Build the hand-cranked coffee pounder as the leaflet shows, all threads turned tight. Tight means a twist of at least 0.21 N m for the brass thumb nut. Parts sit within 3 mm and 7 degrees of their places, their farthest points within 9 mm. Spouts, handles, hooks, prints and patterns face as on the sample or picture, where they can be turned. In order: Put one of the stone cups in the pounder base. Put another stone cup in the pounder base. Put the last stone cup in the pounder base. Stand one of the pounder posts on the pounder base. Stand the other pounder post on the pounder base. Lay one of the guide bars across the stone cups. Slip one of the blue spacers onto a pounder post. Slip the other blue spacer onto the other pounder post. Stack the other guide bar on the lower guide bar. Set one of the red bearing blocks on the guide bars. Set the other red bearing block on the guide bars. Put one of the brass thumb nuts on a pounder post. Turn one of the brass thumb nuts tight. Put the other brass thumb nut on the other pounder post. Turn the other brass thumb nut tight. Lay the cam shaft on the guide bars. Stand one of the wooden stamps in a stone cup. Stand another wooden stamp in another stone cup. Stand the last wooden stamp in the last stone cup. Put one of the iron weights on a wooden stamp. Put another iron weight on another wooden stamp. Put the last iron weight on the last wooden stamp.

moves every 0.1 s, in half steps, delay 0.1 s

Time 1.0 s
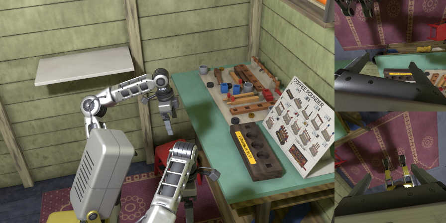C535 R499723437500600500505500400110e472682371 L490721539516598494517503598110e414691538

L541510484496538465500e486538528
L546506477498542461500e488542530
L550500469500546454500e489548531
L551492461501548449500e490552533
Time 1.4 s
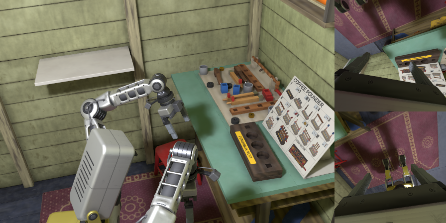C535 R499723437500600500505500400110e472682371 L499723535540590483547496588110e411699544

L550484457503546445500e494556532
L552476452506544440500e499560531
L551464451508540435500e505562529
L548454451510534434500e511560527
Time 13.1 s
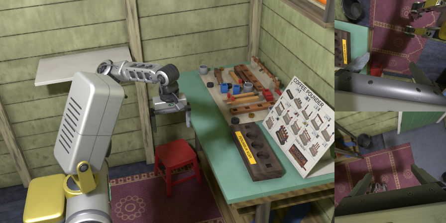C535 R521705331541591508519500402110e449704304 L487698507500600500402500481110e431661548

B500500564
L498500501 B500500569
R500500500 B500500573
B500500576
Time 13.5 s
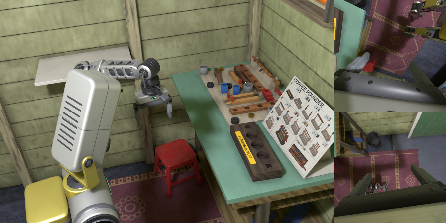C535 R536705350539591515536500407110e473703313 L473698519500600500407500464110e407661549

B500500579
B500500581
B500500581
B500500581
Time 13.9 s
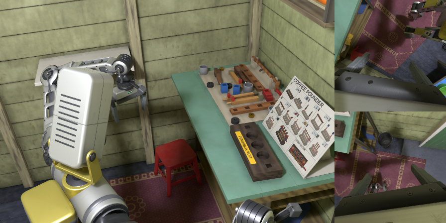C535 R553705386534591525560500420110e500703331 L446698532500600500420500440110e378661544

B500500580
B500500579
B500500577
B500500575
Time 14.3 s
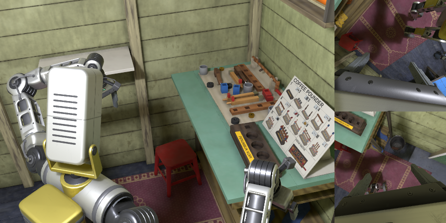C535 R559705422527591532577500437110e521703355 L420698536500600500437500423110e350661532

B500500571
B500500566
B500500561
B500500555
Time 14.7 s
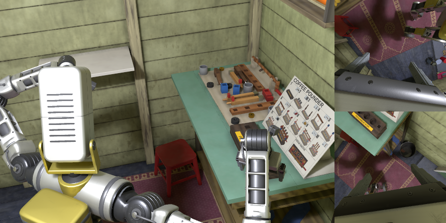C535 R557705454519591537589500455110e535703381 L396698535500600500455500411110e329661515

B500500549
B500500543
L501500502 B500500537
R500500497 B500500529
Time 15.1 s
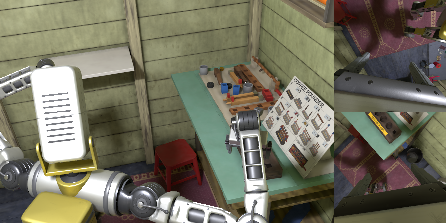C535 R551705476513591540595500470110e541703400 L380698531500600500470500405110e317661501

B500500521
L502500499 B500500513
R502500499 L503500500
B504500501
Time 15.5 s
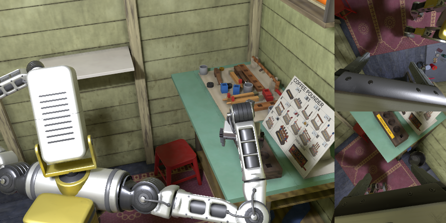C535 R548705485510591541597500477110e542703409 L373698529500600500477500403110e312661494

B513500500
B523500500
B532500500
B540500500
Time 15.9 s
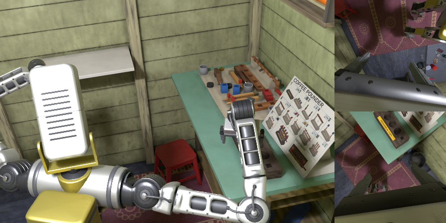C535 R549705490510591541597500477110e544704414 L374698534500600500477500403110e314661499

L500500500 B547500501
B554500501
B560500500
B563500500
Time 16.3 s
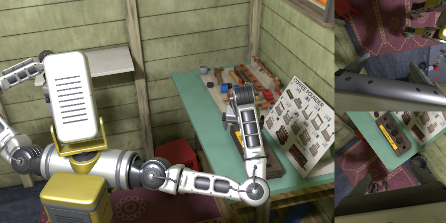C535 R553705510510591541597500477110e548704434 L379698553500600500477500403110e318661519

B566500501
B567500501
B567500500
B565500500
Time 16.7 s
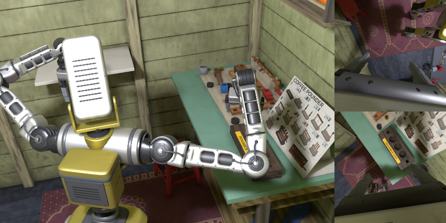C535 R560705539510591541597500477110e555704463 L385698582500600500477500403110e325661547

B562500501
B558500501
B553500500
B546500500
